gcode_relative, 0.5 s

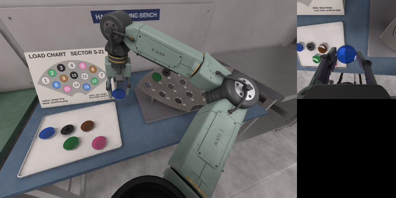R 623 128 1029, 8 17 -98, 24 -96 -15, 56. Base. Head 0 42. Camera 239 0 1335, 74 0 -67, 0 -100 0

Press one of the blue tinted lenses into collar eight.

G91 G1 X22.7 Y-127.3 Z5.3 A8.0 B-2.5 C-3.3 S46.9
